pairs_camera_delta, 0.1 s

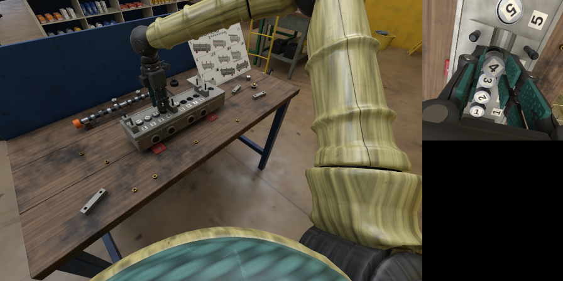R -207 -152 727, 0 68 73, 68 54 -50, 28. Base. Camera 571, 0 -68 -73

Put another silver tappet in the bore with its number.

position x=+0 y=+3 z=+4 grip=-6 | base forward=+0 left=+0 turn_left=+0.0
